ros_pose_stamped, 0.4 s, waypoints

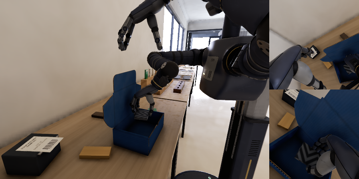R 445 161 966, 1 -1 -100, 99 -11 1, 50, tips 14 13 124, 21 78 125, 4 78 126, -13 75 121, -28 74 110. L 446 265 1247, 0 0 -100, -99 12 0, 96, tips 15 12 123, 21 -106 124, 4 -106 125, -13 -107 122, -28 -104 102. Base. Camera 414 722 1228, 11 -96 -26, -99 -12 0
right_pose: {position: {x: 0.4449, y: 0.1607, z: 0.9657}, orientation: {x: 0.746, y: 0.666, z: 0.003, w: 0.007}}
right_gripper: {position: 0.0496}
right_thumb: {thumb_x: 0.0140, thumb_y: 0.0134, thumb_z: 0.1244}
right_index: {index_x: 0.0207, index_y: 0.0777, index_z: 0.1253}
right_middle: {middle_x: 0.0037, middle_y: 0.0781, middle_z: 0.1255}
right_ring: {ring_x: -0.0127, ring_y: 0.0755, ring_z: 0.1211}
right_little: {little_x: -0.0278, little_y: 0.0737, little_z: 0.1095}
left_pose: {position: {x: 0.4463, y: 0.2652, z: 1.2471}, orientation: {x: 0.665, y: -0.747, z: -0.001, w: 0.001}}
left_gripper: {position: 0.0960}
left_thumb: {thumb_x: 0.0151, thumb_y: 0.0120, thumb_z: 0.1231}
left_index: {index_x: 0.0211, index_y: -0.1057, index_z: 0.1242}
left_middle: {middle_x: 0.0040, middle_y: -0.1062, middle_z: 0.1253}
left_ring: {ring_x: -0.0125, ring_y: -0.1069, ring_z: 0.1215}
left_little: {little_x: -0.0281, little_y: -0.1044, little_z: 0.1022}
base: {forward: 0.0000, left: 0.0000, turn_left: 0.000}

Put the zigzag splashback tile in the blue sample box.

right_pose: {position: {x: 0.4453, y: 0.1614, z: 0.9281}, orientation: {x: 0.746, y: 0.666, z: 0.003, w: 0.007}}
right_gripper: {position: 0.0346}
right_thumb: {thumb_x: 0.0155, thumb_y: 0.0373, thumb_z: 0.1204}
right_index: {index_x: 0.0210, index_y: 0.0642, index_z: 0.1233}
right_middle: {middle_x: 0.0040, middle_y: 0.0702, middle_z: 0.1241}
right_ring: {ring_x: -0.0125, ring_y: 0.0739, ring_z: 0.1209}
right_little: {little_x: -0.0277, little_y: 0.0736, little_z: 0.1095}
left_pose: {position: {x: 0.4462, y: 0.2653, z: 1.2470}, orientation: {x: 0.665, y: -0.747, z: -0.001, w: 0.001}}
